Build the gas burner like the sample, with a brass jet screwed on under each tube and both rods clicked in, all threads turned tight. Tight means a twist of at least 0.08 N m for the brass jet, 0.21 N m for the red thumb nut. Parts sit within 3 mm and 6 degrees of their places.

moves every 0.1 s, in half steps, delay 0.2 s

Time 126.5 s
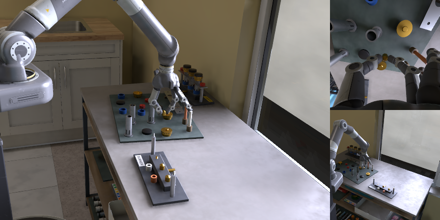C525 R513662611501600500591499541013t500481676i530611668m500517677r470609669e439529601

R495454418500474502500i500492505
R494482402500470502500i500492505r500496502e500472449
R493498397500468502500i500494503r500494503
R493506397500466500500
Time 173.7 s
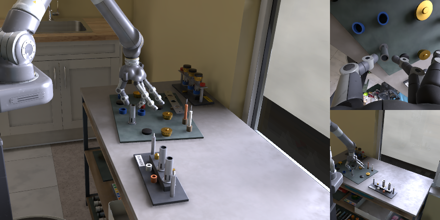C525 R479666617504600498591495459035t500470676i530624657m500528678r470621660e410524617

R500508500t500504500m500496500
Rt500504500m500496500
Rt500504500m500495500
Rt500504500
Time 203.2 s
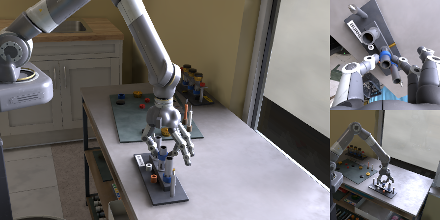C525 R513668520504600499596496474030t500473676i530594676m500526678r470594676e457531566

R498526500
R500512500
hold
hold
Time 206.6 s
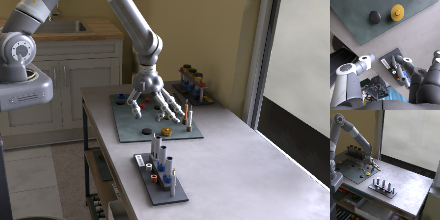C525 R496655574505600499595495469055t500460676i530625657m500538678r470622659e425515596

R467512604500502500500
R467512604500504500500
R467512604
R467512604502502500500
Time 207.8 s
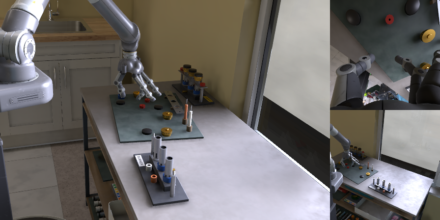C525 R473663643504600498593495463055t500460676i530625657m500538678r470622659e399528626

R467512604502502500500e468542537
R469512602500502500500
R469514602500502500500
R470522598502502500500
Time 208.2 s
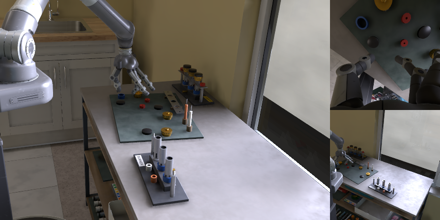C525 R466666666504600498592496461055t500460676i530625657m500538678r470622659e392538634

R472530587502502500500
R483540552
R493542519
R502526502
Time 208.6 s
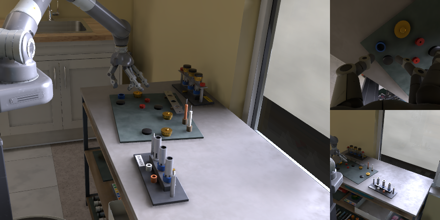C525 R460672686504600497591496459055t500460676i530625657m500538678r470622659e390549641

R502508498
hold
hold
R500510498t500504500m500496500r500502498
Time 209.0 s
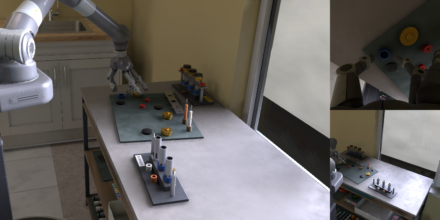C525 R459677687504600498591496459055t500460676i530625657m500538678r470622659e391551642

R500522498t500505500m500495500
R500524498t500505500m500495500
R500520500t500505500m500495500r500503497
R500516500t500505500m500495500
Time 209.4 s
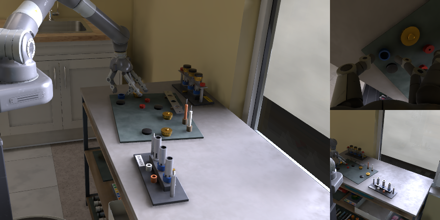C525 R459680687504600498591496459049t500463676i530625657m500535678r470621660e391553642

R500512500t500505500m500495500
Rt500505500m500495500
Rt500505500m500495500
Rt500505500m500495500
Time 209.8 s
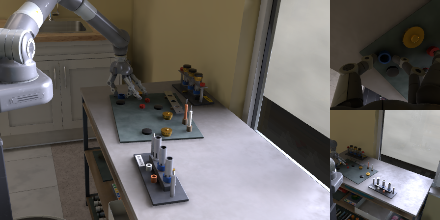C525 R459683687504600498591496459038t500468676i530625657m500529678r470621661e392554643

Rt500501500m500499500
Rt500503499i500499501m500495499r500503497
Rt500506498i500494505m500490497r500500499
R500496498t500509497i500493506m500486495r500496503
R501478494i500492506r500494505
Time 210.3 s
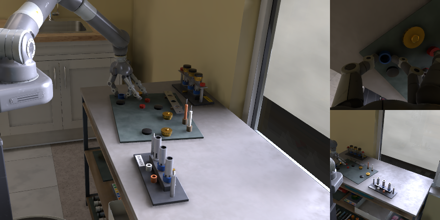C525 R459683687504600498591496459033t500471676i530624657m500527678r470620661e392554643

R505460485t500509498i500492506m500486496r500494504
R515456456i500492506m500487496r500496503
R524464427500498500500i500492505r500497502e504450474
R529472408t500509497i500492505r500495503e513450472
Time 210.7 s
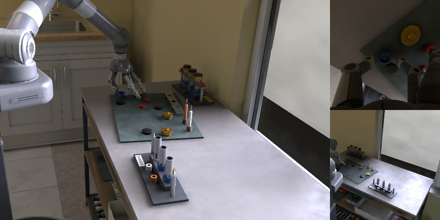C525 R460677684504600498591496460031t500471676i530615665m500525678r470611668e392548640

R532476404500498500500i500492505r500497502e521452469
R532478402500496500500i500492505r500497502
R532480402i500492505r500497502
R532480402498498500500i500491504r500498501
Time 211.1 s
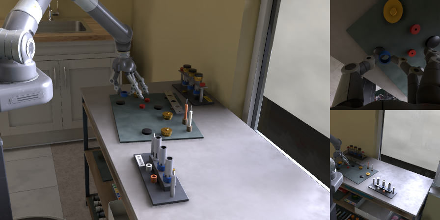C525 R467671664504600499592496461030t500472676i530605671m500525678r470607671e396537633

R532480404498498500500
R532480404498498500500
R530480402498498502500i500498501r500498501
R530480402500496502500
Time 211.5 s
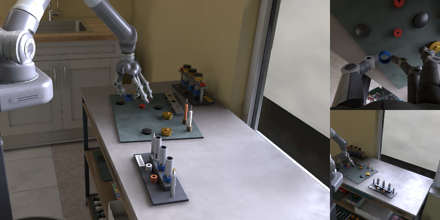C525 R474667643505600499593495463030t500472676i530596676m500525678r470605672e403528624

R532480404500496500500e531474460
R532480402r500497501
R532480404498498500500
R532480404r500497501
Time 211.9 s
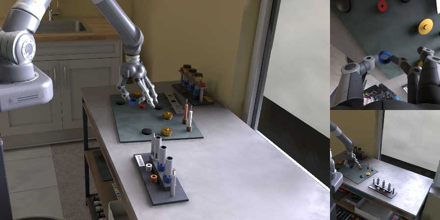C525 R481662621504600499594496466030t500472676i530594676m500525678r470603673e410521615

R532480402498498500500r500496502
R532480404500496500500r500495502
R530480402
R530480402498498500500
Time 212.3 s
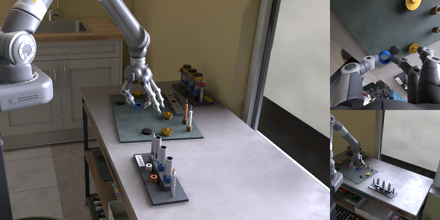C525 R488658599505600499594495467030t500472676i530594676m500525678r470599675e418516604

R532480404498498500500
R532478404500498500500e530496462
R532480402500498500500
R532480402498496500500
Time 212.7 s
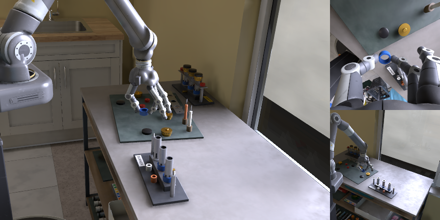C525 R495653578505600499595495469030t500472676i530594676m500525678r470595676e425514594

R532480404
R530480404498498500500
R530480404
R530484406500498500500
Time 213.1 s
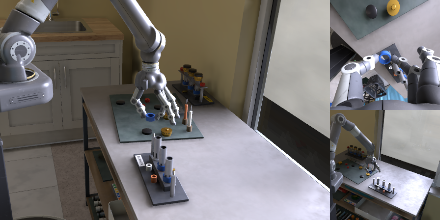C525 R502649556504600499596495472030t500472676i530594676m500525678r470595676e432514585

R528492415500496500500
R519512446
R508530479
R500524498
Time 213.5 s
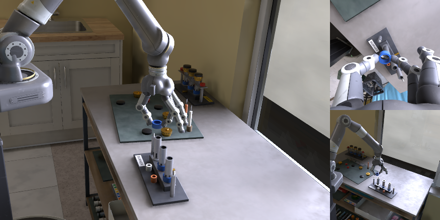C525 R508647537504600499596496474030t500472676i530594676m500525678r470595676e439516576

hold
hold
hold
hold
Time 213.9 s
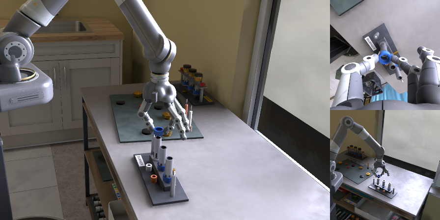C525 R508650536504600499596496474030t500472676i530594676m500525678r470595676e441518576

R500500502
hold
hold
hold
R498502500
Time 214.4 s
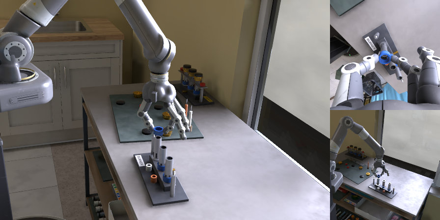C525 R508650536504600499596495474030t500472676i530594676m500525678r470595676e441518576

R498504500
R498508502
R500510502
R500510500
R500508498
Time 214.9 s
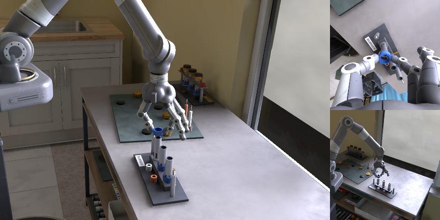C525 R508652536504600499596495474030t500472676i530594676m500525678r470595676e441518576

R500508500
R500510500
R500510500
R500508500
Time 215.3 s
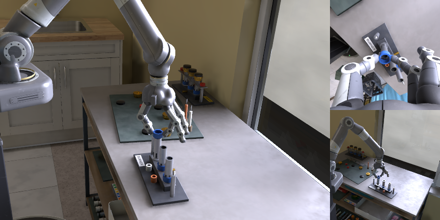C525 R508654536504600499596495474030t500472676i530594676m500525678r470595676e443519576

R500508500
R500510500
R500508500
R498504500
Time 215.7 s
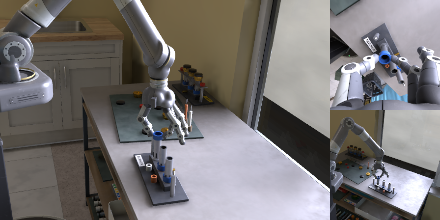C525 R508656536504600499596495474030t500472676i530594676m500525678r470595676e444520576

hold
hold
hold
R500518500e511512506
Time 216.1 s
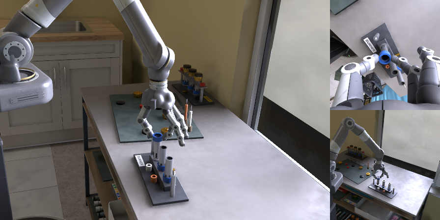C525 R508657536504600499596495474030t500472676i530594676m500525678r470595676e444520576

R500536500
R502550500
R500554500
R500552500
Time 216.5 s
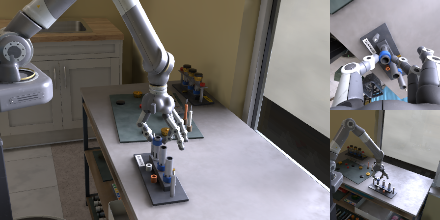C525 R508664536504600499596496474030t500472676i530594676m500525678r470595676e448524576

R500548500
R500538500
R500526500
R498512500
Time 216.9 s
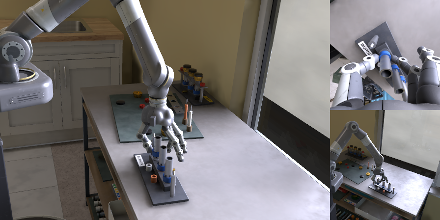C525 R508674536504600499596496474030t500472676i530594676m500525678r470595676e454530575

hold
R500502500
hold
Rt500507498m500490497r500499500
Rt500502499m500497499r500499500
